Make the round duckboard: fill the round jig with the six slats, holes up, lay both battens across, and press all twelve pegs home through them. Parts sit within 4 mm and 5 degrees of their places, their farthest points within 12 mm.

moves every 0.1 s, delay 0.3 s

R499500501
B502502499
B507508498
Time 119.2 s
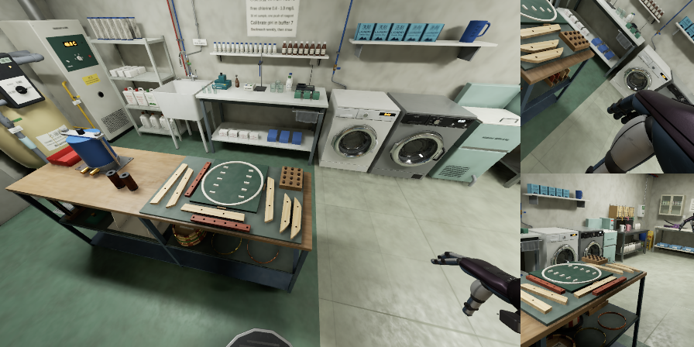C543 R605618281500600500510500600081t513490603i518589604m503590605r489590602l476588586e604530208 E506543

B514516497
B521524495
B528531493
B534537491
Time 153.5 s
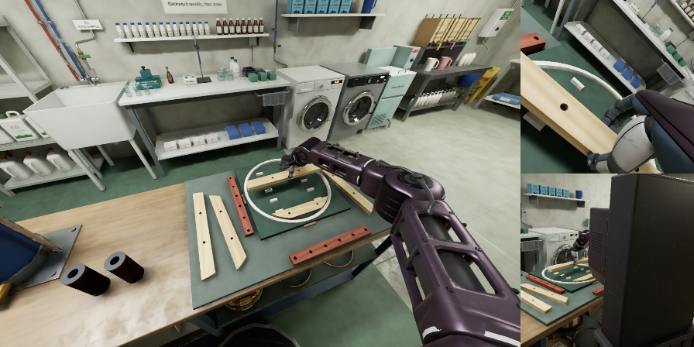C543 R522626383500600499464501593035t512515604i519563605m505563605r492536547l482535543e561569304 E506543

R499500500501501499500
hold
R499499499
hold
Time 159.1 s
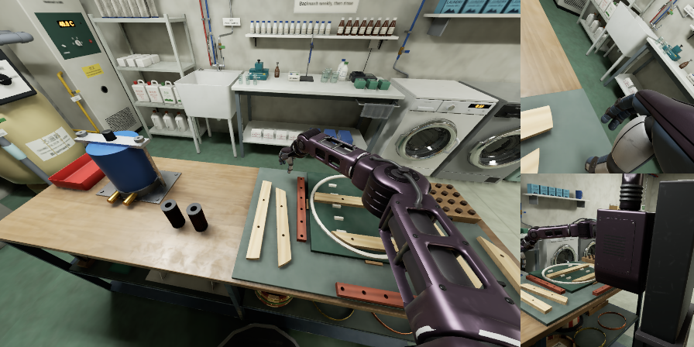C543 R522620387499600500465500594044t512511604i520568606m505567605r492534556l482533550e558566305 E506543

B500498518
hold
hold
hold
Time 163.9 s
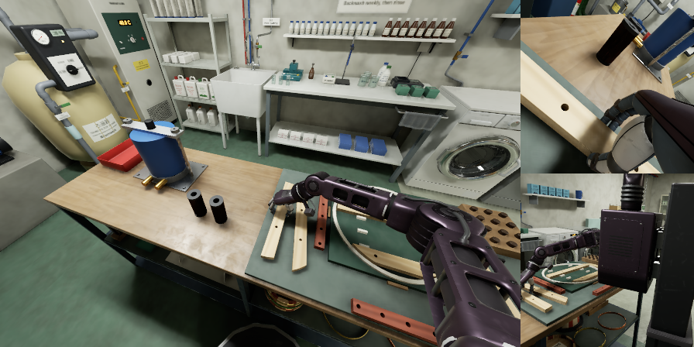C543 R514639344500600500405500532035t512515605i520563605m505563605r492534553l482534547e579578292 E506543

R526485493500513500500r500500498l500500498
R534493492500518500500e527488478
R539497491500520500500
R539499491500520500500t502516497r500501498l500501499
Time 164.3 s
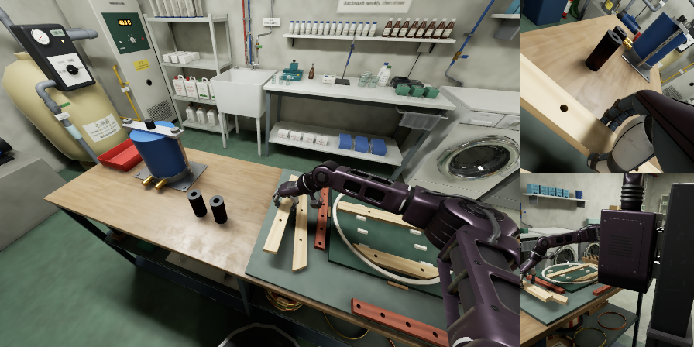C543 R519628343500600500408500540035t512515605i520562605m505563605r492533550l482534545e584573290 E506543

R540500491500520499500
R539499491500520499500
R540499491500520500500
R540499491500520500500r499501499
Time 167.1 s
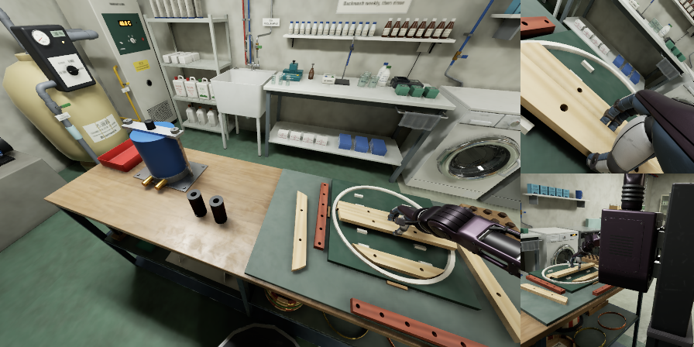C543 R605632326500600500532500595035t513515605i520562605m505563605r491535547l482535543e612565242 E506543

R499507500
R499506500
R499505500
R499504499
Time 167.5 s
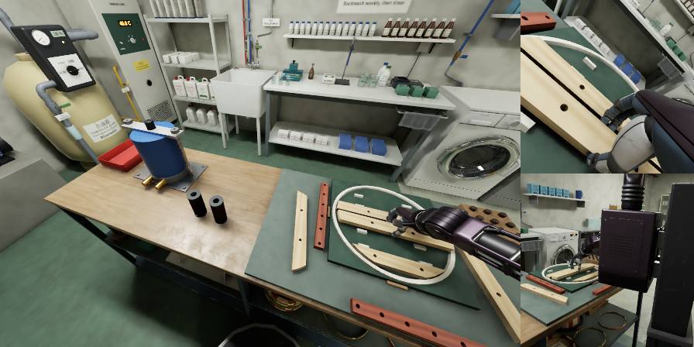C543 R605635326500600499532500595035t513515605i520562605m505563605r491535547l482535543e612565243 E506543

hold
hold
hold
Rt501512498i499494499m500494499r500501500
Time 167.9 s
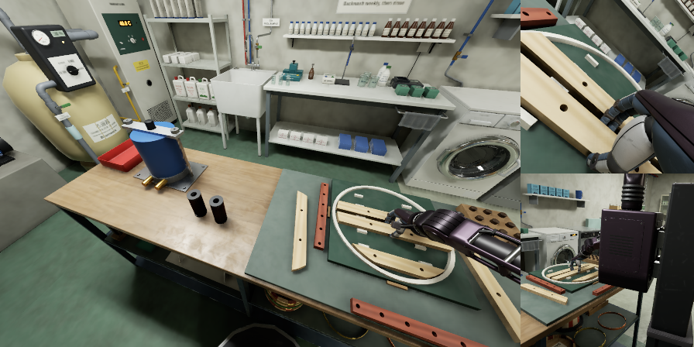C543 R605637326500600500532500595035t513515605i520562605m505563605r491535547l482535543e612566244 E506543

R499499500t500504500i500498500m500498500
Rt500499500i500501500m500501500r500499500
R499498500t500497500i500503500m500503500r500499500
R499491500t500496500i500505500m500505500
R498483500500499500500
R493475501500496500500t500498500r500500501l500500501
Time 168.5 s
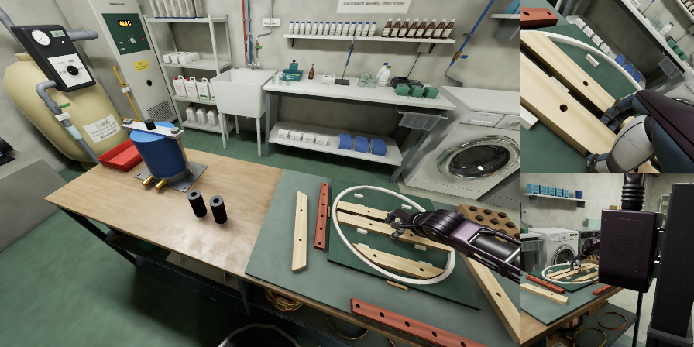C543 R605637326500600500532500595038t513513605i520564606m505563606r492535547l482535543e612566244 E506543

R486473501500491500500r500499503l501498503
R478479502500486500500t500501500r500499506l500498504
R472489502500483500500l500499502
R470496503500481500500l500500501
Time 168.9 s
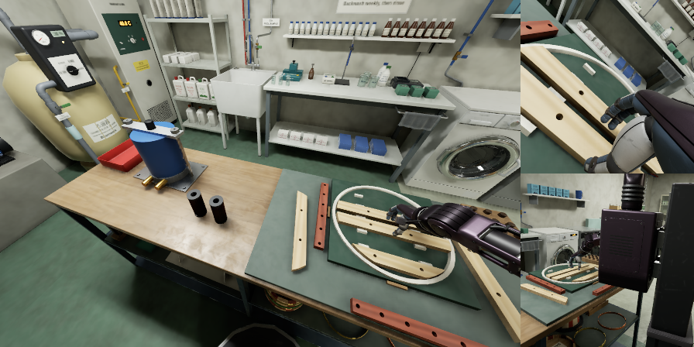C543 R603629327500600500529500596046t513510605i520568606m505568606r492535548l482535543e612565242 E506543

R469499503500480500500r500500502l500500501
R469500503500480500500r500500502
R469500503500480500500l500500501e499498510
R470500503500480501500l500500501
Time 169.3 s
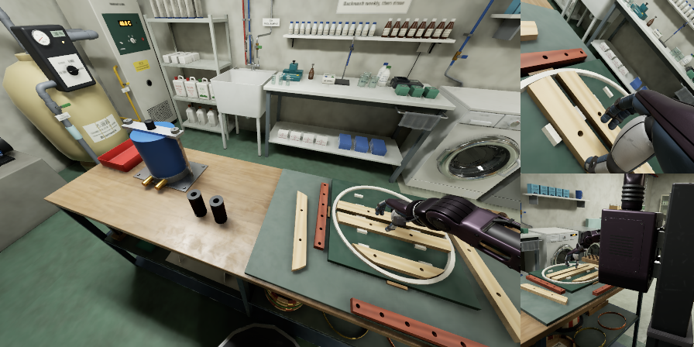C543 R593625328500600500504500600045t513511605i520568606m505568606r492534553l482533547e612564242 E506543

R469499503500480501500r500500501l500500501
R470500502500481500500l501500501
R469500503500481500500l501500502
R469500503500480500500
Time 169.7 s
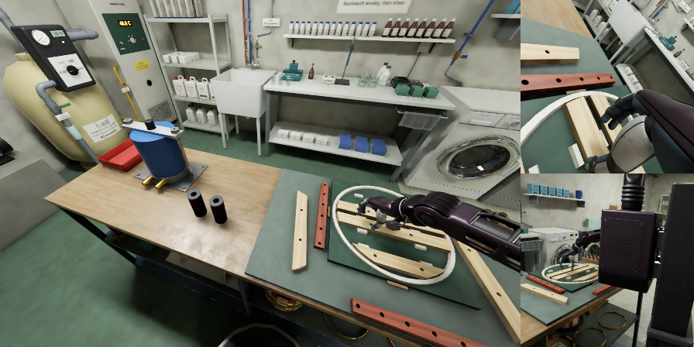C543 R580625329500600500476500597045t513511605i520568606m505568606r492534555l482533548e611563246 E506543

R470500502500480500500
R470499502500481500500
R469499502500481500500
R469500503500480500500
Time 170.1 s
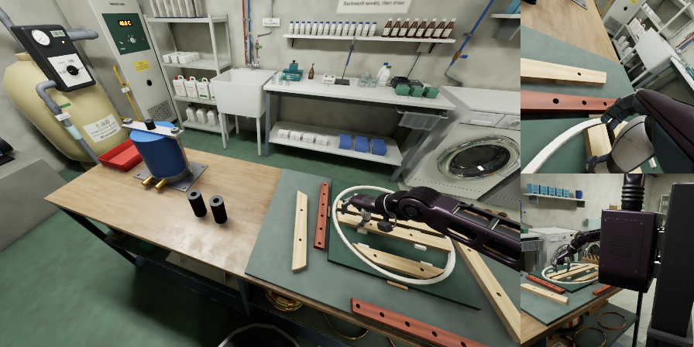C543 R568625330500600500450500587045t513511605i520568606m505568606r492533556l482533550e610564252 E506543

R469500503500480500500
R470500503500481500500
R469500502500481500500
R469500502500480500500
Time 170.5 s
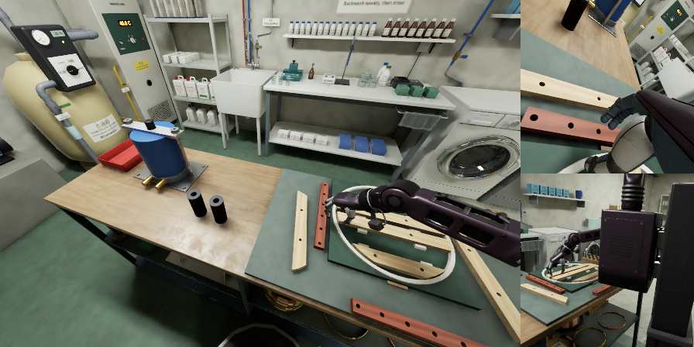C543 R556625331501600500428500569045t513511605i520568606m505568606r492533556l482533550e607566260 E506543

R470500502500480500500
R470499502500481501500e486502522
R470500502500481501500
R475506502500484500500
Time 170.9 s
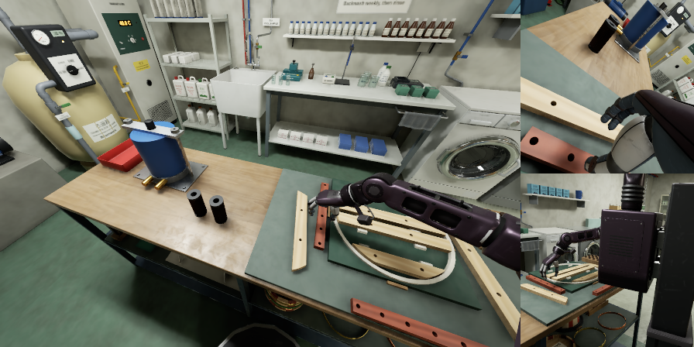C543 R544625332501600500412500547045t513511605i520568606m505568606r492533556l482533550e603568269 E506543

R481513501500488500500
R489516500500494500500
R496515500
R499510500
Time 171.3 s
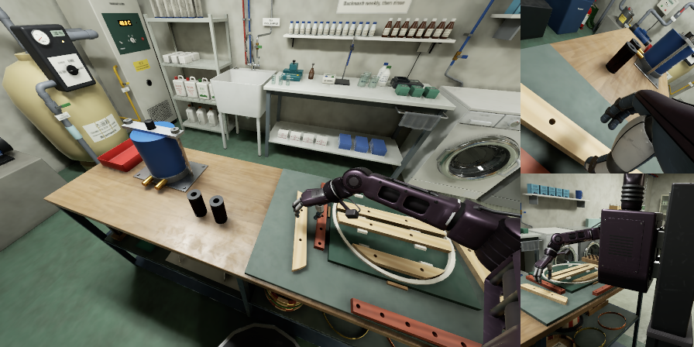C543 R533627333500600500403500524045t513511605i520568606m505568606r492533556l482533550e596570278 E506543

hold
R499500499
hold
hold
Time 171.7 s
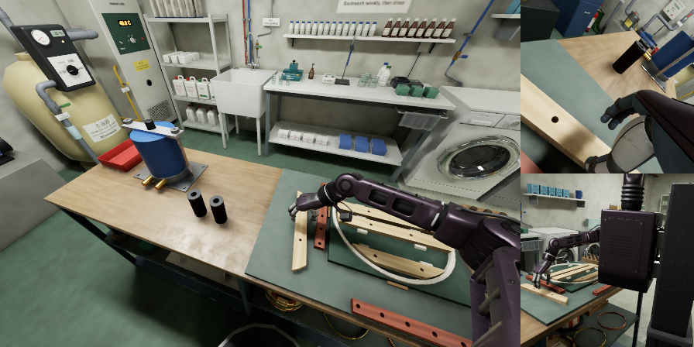C543 R531632333500600500402500520045t513511605i520568606m505568606r492533556l482533550e594574280 E506543

R500506500500499499500t500499500
R500513500
R500517500
R500515500
R499512499
R499509499
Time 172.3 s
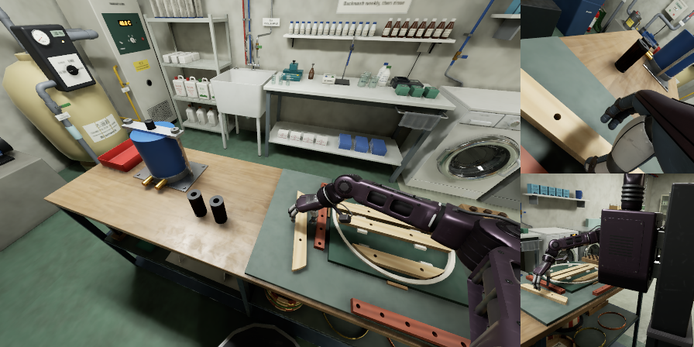C543 R532635333500600500402500520045t513510605i520568606m505568606r492533556l482533550e593575281 E506543

hold
hold
hold
R499500500t500505500i499495500m500494500
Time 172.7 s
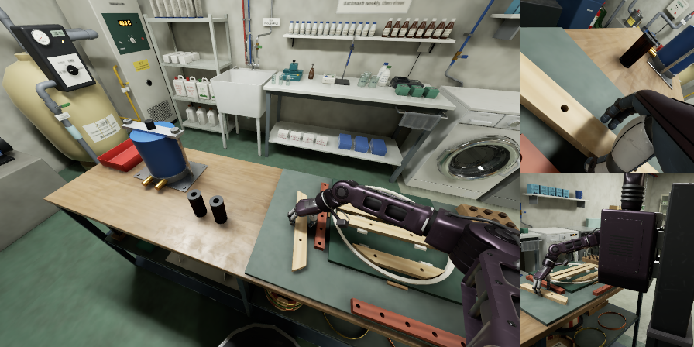C543 R532640334500600500402500520045t513510605i520568606m505568606r492533556l482533550e592578281 E506543

hold
Ri500495500m500494500
R499500499t500501500i500494500m500500499
Ri500499499m500499499
Rt500507499i500497499m500496499r500500499l500500499
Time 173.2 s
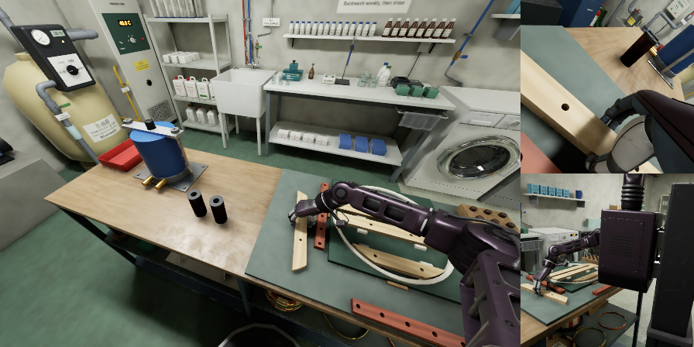C543 R532641334500600500402500520039t513513605i520565606m505564606r492533556l482533550e592578281 E506543

Rt501514498i499495499m500493499r500500497l500500498
R499498500t501517497i499493499m500492498
R499491500i499493499l501500498
R499481499t501516497i499492499m499491498r500500498l501500498e504488500
R500472498500501500500r500500498
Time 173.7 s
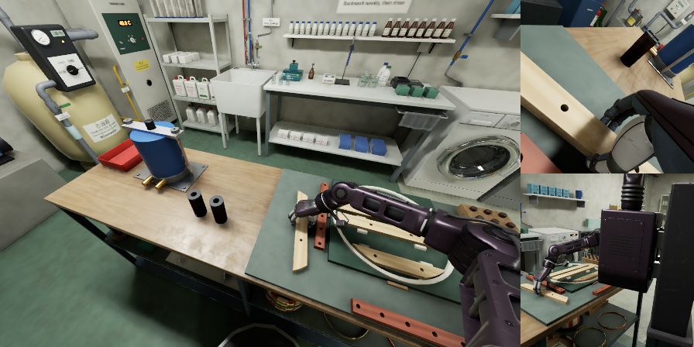C543 R532641334501600500402501520036t513514605i520563605m506562605r492533554l482533549e592578281 E506543

R503467498500503500500r500500498l500500498
R510474496500508500500
R518484494500513500500r500500498l500500498
R524493492500517500500
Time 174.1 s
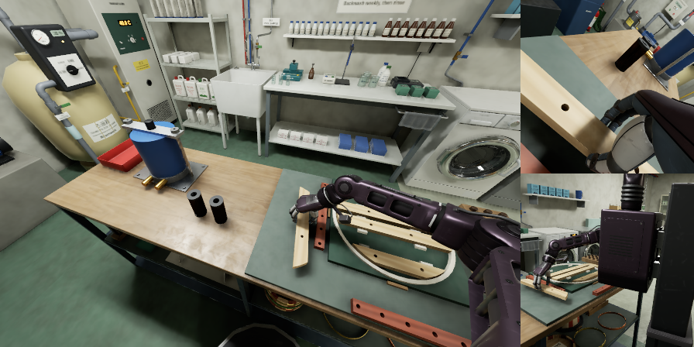C543 R532633333500600500402500521035t513514605i519562605m505562605r492533552l483533546e593574280 E506543

R526497491500519500500
R526499491500520500500r500501498l500501499
R527500491500520500500
R527500491500520500500
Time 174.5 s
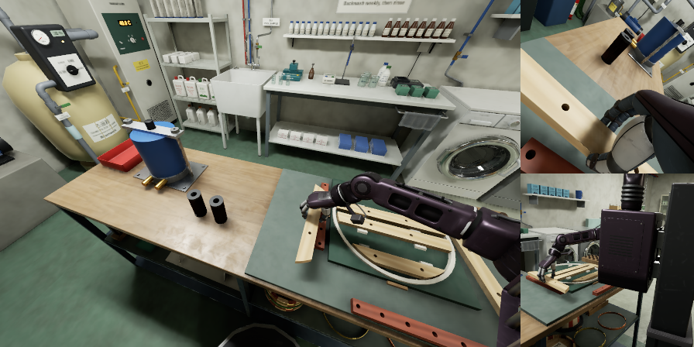C543 R540627331500600500408500539035t513514605i519562605m505562605r492533550l482533544e599570274 E506543

R527499490500520500500
R527499490500520500500
R527499491500520500500
R527499491500520500500t500516496r500501499l500501499
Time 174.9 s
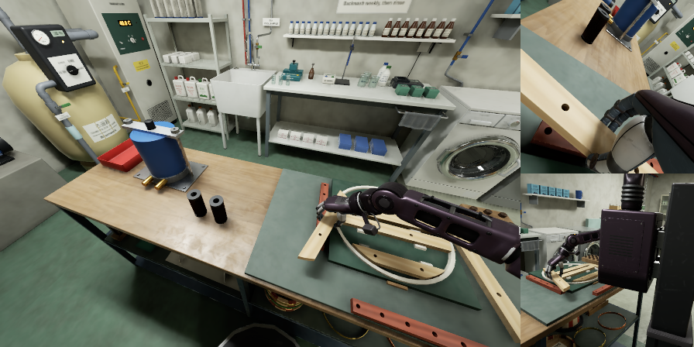C543 R551627328500600500423500564035t513514605i519562605m505562605r492534548l482534544e606568263 E506543

R528499491500521499500
R527499491500520499500
R527500491500520500500
R527500491500520500500t500516497r499501500
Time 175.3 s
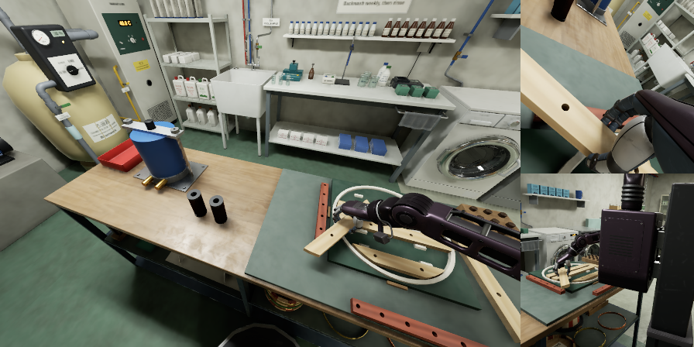C543 R563627324500600500444500583035t513514604i519562605m505562605r492535547l482535543e610566252 E506543

R527499491500520500500
R526499491500520500500
R527499492500521500500
R527499492500520499500
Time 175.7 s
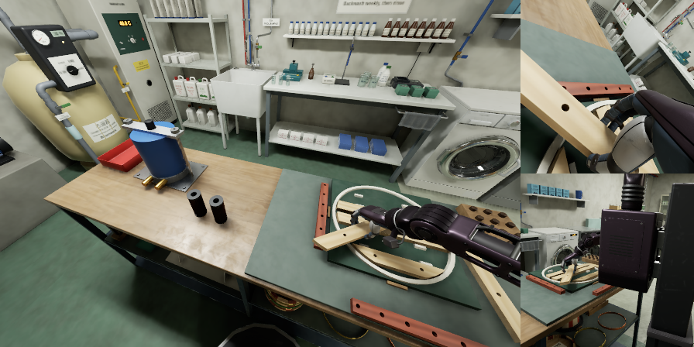C543 R575627321500600500470500595035t512514604i519562605m505562606r492535547l482535543e612564243 E506543

R527500491499520499500
R527500491500520500500
R527500492500520500500
R525502492500518500500
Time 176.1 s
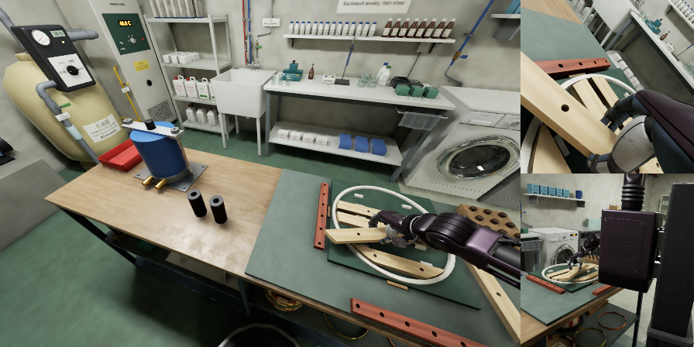C543 R586627317500600500499500600035t512514604i519562605m505562606r491536547l482535543e613562236 E506543

R521506493500516499500
R513510495500511499500
R505511498
R501508499500501500500
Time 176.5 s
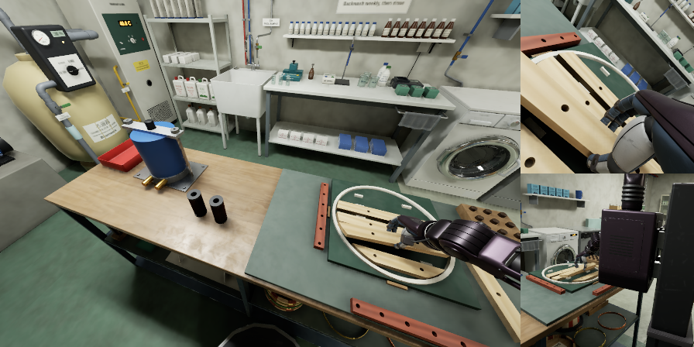C543 R597628314500600500525500597035t512514604i519562605m505562606r491536547l482535543e613561232 E506543

hold
R499500500
hold
Rt502516498m500491497
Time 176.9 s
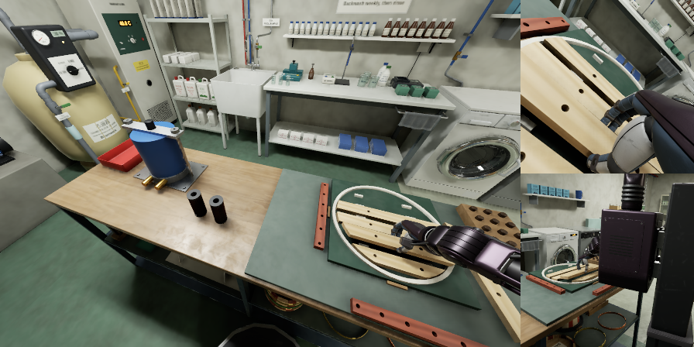C543 R600632313500600500532500595035t512514604i519562605m505562606r491536547l482535543e613562231 E506543

hold
hold
R499499502
hold
hold
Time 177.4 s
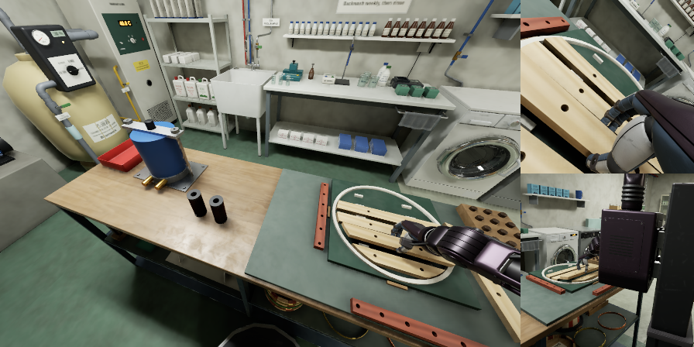C543 R600632313500600500532500595035t513514605i519562605m505562605r491536547l482535543e613562231 E506543

hold
R499502501500499500500
R500505501500498501500
R500507501
R499507500
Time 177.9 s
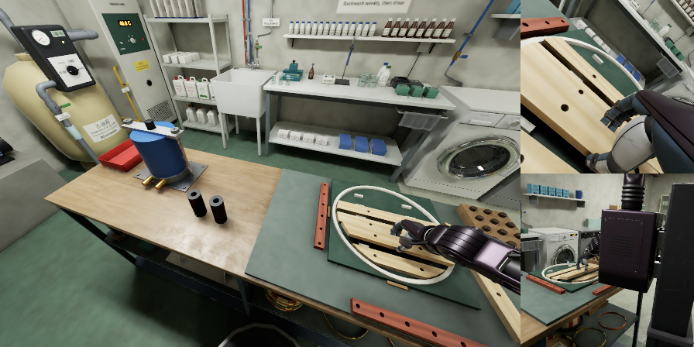C543 R600632313500600500532500595035t513514605i519562605m505562605r491536547l482535543e613562232 E506543

R499507500
R499507500
R499506500
R499503500t500517497
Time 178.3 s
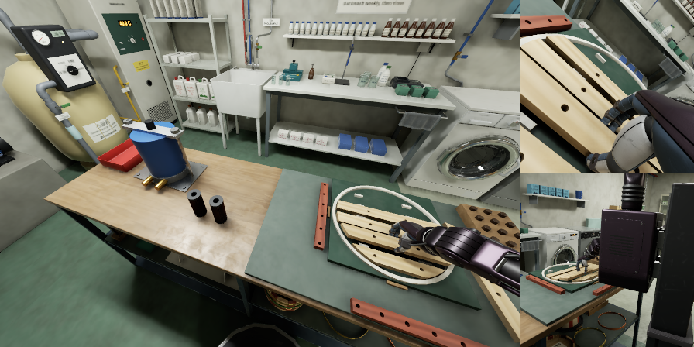C543 R600634314499600500530500595035t513514605i519562605m505562605r491536547l482535543e613562233 E506543

hold
R499501500
hold
hold
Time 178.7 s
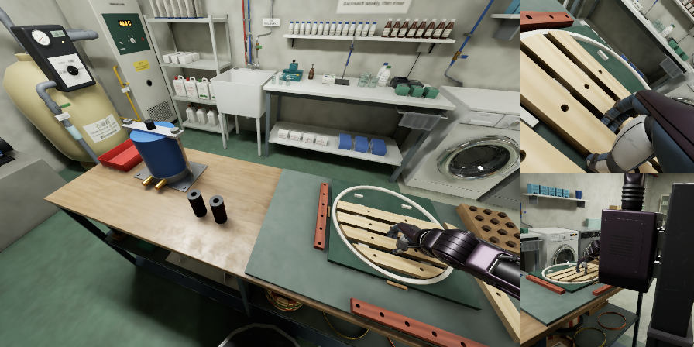C543 R600636314499600500531500595035t513514605i519562605m505561605r491536547l482535543e613563234 E506543

Rt500508499i500496500m500496499
Rt501500500i500499500m500499500
Rt500498500i500502500m500502500
R499499500t500497500i500505500m500505500
R500492500t500496500i500505500m500506500
